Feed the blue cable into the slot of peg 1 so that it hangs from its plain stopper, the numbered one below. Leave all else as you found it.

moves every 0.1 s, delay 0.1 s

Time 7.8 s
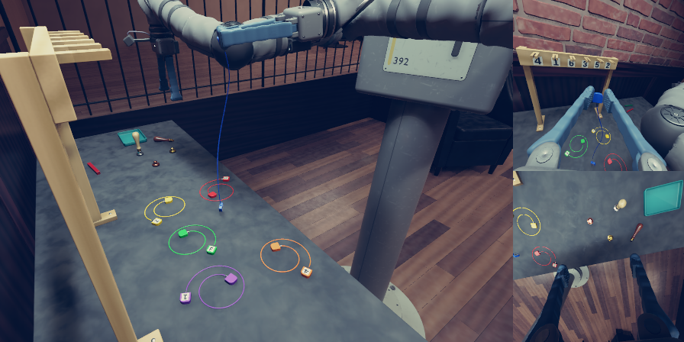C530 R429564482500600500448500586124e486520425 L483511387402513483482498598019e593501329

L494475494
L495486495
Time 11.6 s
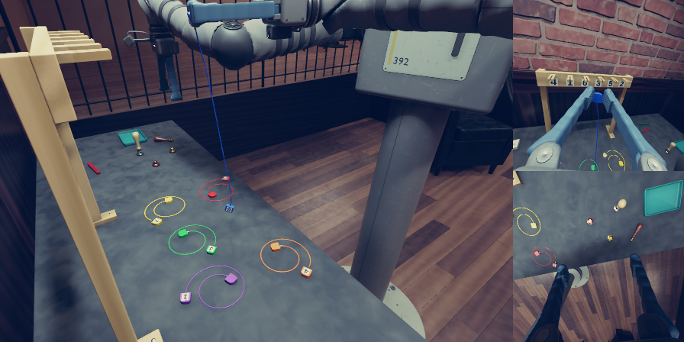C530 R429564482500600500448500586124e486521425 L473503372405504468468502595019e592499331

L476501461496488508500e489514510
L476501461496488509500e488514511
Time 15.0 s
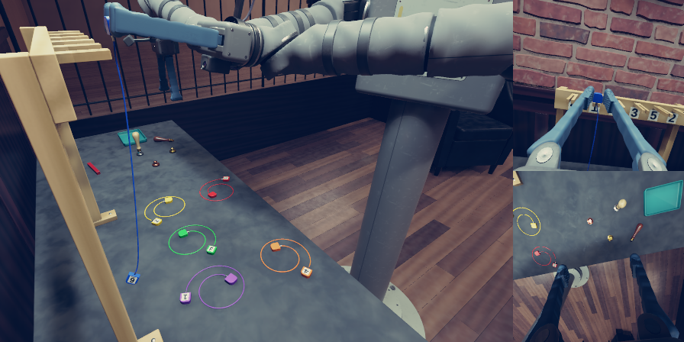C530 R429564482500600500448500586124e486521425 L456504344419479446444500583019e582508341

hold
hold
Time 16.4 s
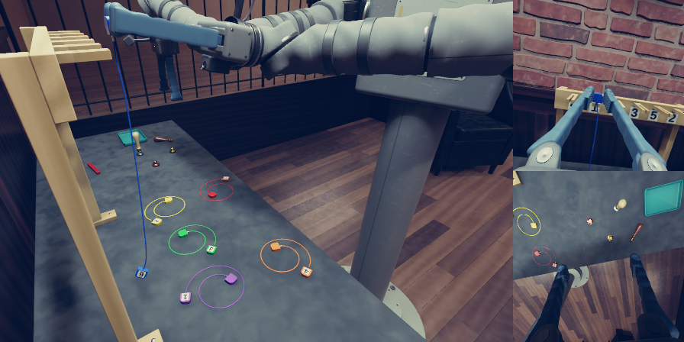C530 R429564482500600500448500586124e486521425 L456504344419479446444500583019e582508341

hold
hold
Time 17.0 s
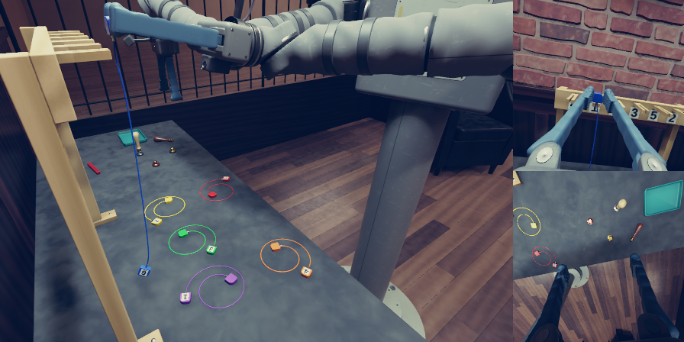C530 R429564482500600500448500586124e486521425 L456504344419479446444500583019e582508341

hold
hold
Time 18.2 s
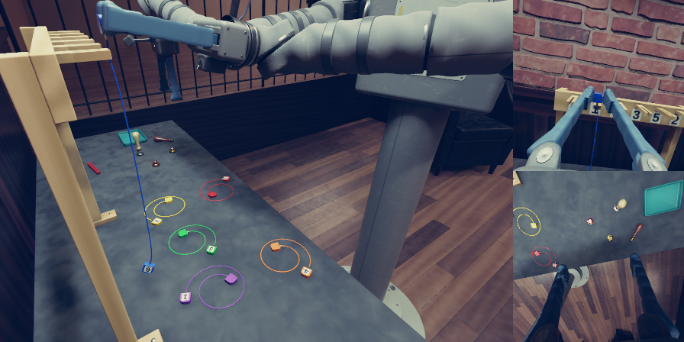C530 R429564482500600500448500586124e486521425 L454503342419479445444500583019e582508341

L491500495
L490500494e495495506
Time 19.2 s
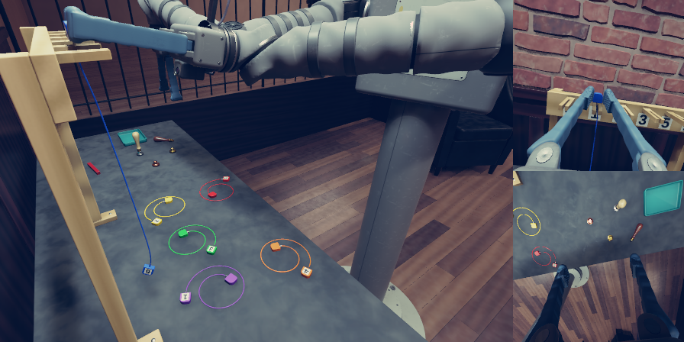C530 R429564482500600500448500586124e486521425 L447505338419479445444500583019e578508346

L500503500
hold
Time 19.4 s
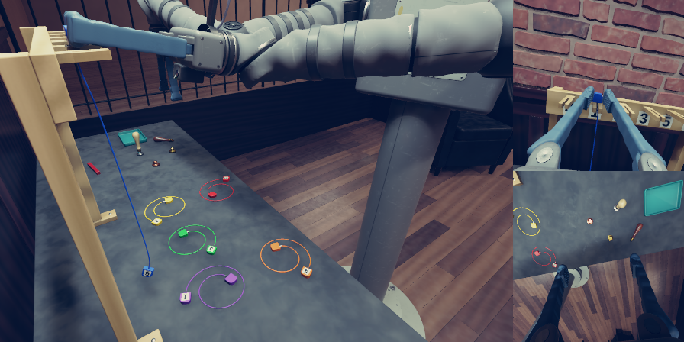C530 R429564482500600500448500586124e486521425 L447506338419479446444500583019e578508346

hold
hold
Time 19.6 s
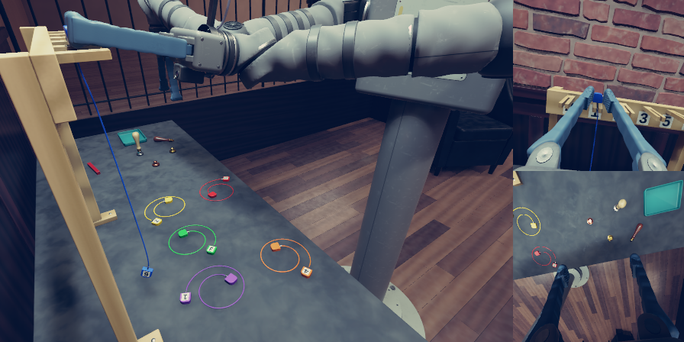C530 R429564482500600500448500586124e486521425 L447506338419479446444500583019e578508346

hold
hold
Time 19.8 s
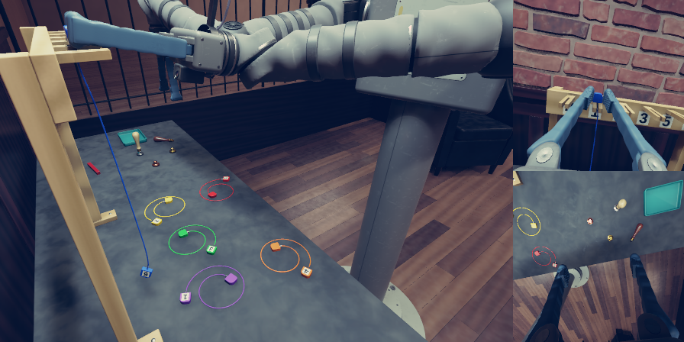C530 R429564482500600500448500586124e486521425 L447506338419479446444500583019e578508346

L500501500500500500523
hold
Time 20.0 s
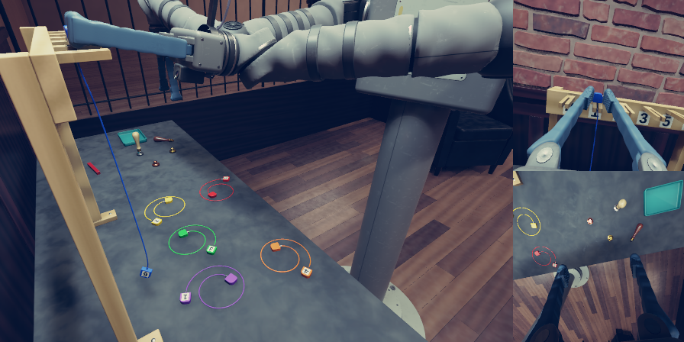C530 R429564482500600500448500586124e486520425 L447506338419479446444500583019e578508346

hold
hold
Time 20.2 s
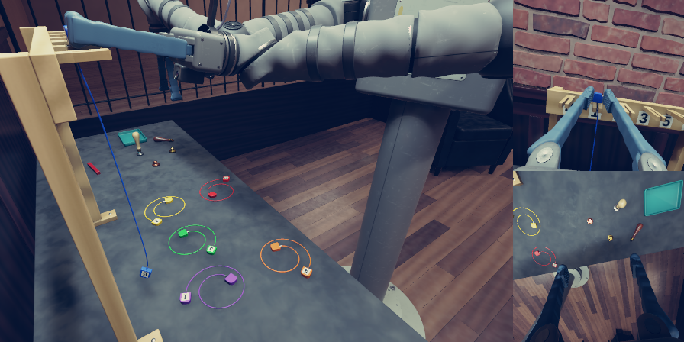C530 R429564482500600500448500586124e486520425 L447506338419479446444500583019e578508346

hold
hold
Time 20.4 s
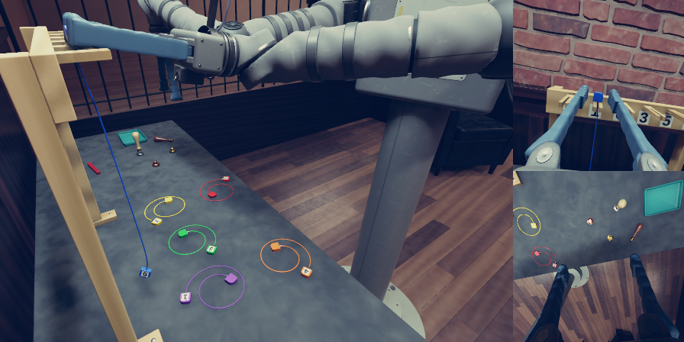C530 R429564482500600500448500586124e486520425 L447506338419479446444500583042e578509346

L502499502
L506499504
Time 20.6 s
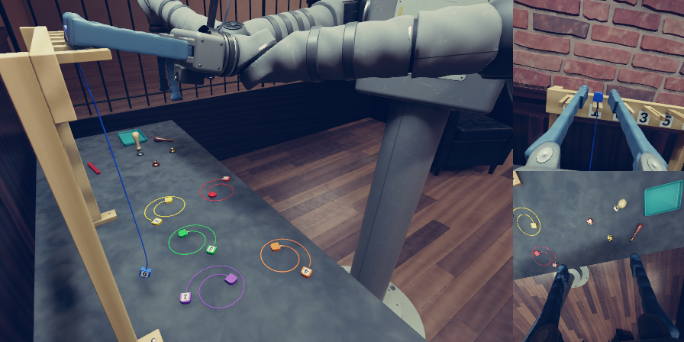C530 R429564482500600500448500586124e486520425 L447506338419479446444500583042e578509346

L513499509e506499492
L522499514e510500486
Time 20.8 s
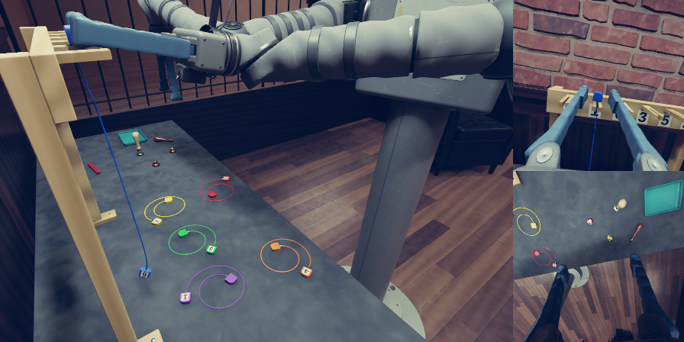C530 R429564482500600500448500586124e486521425 L448506339419479446444500583042e578509346

L531497520500500500540e513502482
L539496525500500500540e515506480
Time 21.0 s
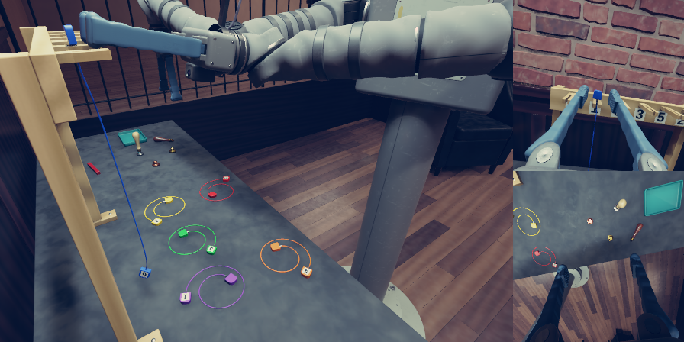C530 R429564482500600500448500586124e486520425 L451506340419479446444500583042e580508344

L543495527500499500540e515509481
L544493528500499500540e514510484
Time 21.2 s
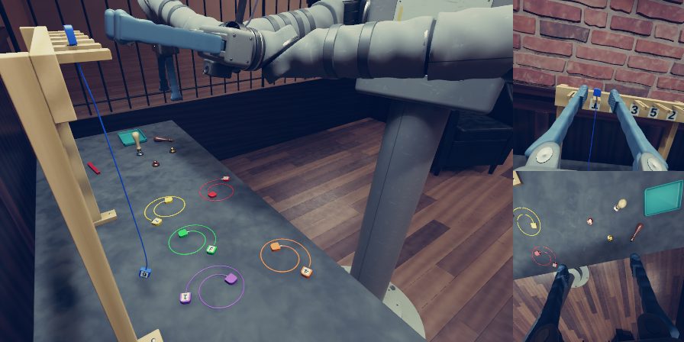C530 R429564482500600500448500586124e486520425 L458505346419479446445500583051e583509340

L538493525500499500540e511510488
L529494519500500500540e508508492
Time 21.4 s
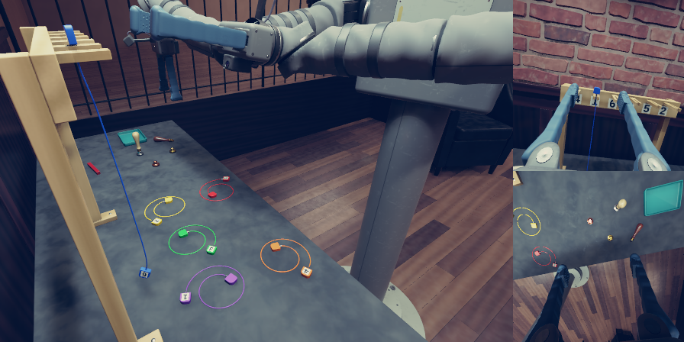C530 R429564482500600500448500586124e486520425 L466504350419480445444501583086e585511337

L519496512500500501528e504506496
hold
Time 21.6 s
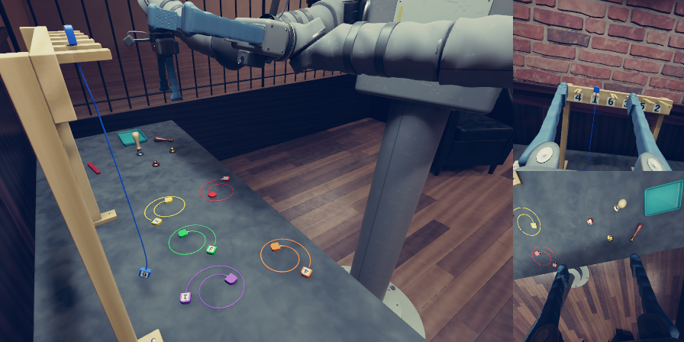C530 R429564482500600500448500586124e486520425 L470503354419480446444501583123e587512335

L504499503
hold
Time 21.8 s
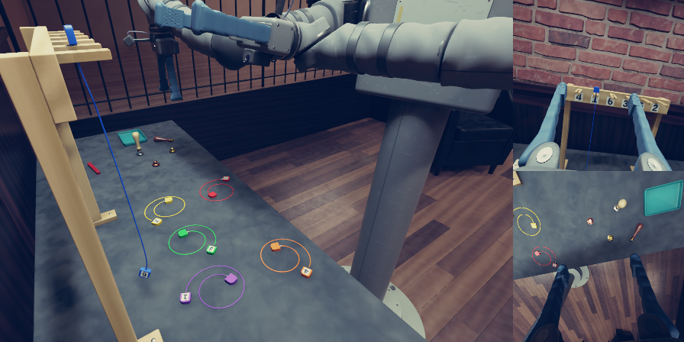C530 R429564482500600500448500586124e486520425 L472503354419479446444500583124e587513335

hold
hold
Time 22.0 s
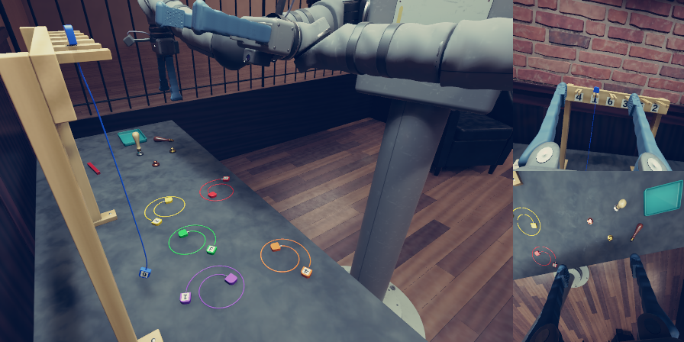C530 R429564482500600500448500586124e486520425 L472503355419479446444500583124e587513335

hold
hold
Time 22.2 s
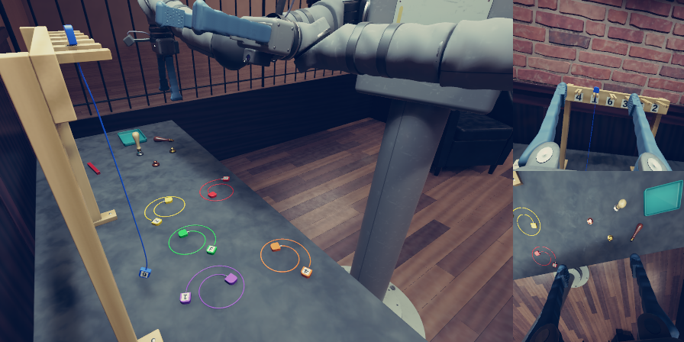C530 R429564482500600500448500586124e486520425 L472503355419479446444500583124e587513335

hold
hold
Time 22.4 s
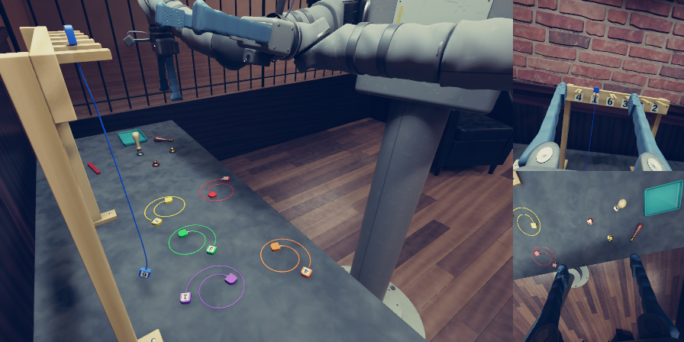C530 R429564482500600500448500586124e486521425 L472503355419479446444500583124e587513335

hold
hold
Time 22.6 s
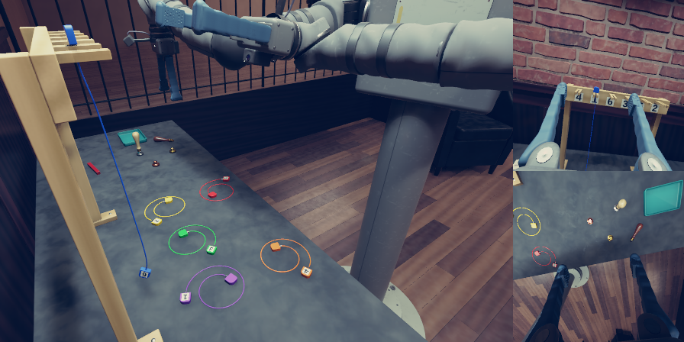C530 R429564482500600500448500586124e486521425 L472503355419479446444500583124e587513335

done
